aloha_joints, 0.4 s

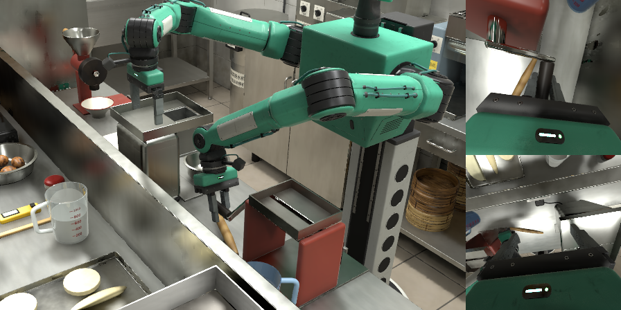R joints 108 30 -95 78 104 -97 49, 672 -168 363, 0 0 -100, 0 -100 0, 110. L joints 106 4 -127 90 -81 75 -10, 579 40 119, 7 35 -93, 100 0 8, 24. Torso joints 657. Camera 1296 1031 967, -53 -70 -48, -81 59 3
[1.851, 0.072, -2.210, 1.571, -1.406, 1.312, -0.181, 0.22, 1.879, 0.518, -1.652, 1.368, 1.816, -1.694, 0.854, 1.00, 0.657]

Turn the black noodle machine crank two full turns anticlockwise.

[1.978, 0.123, -2.122, 1.651, -1.315, 1.412, -0.195, 0.00, 1.881, 0.522, -1.651, 1.378, 1.816, -1.694, 0.860, 1.00, 0.657]
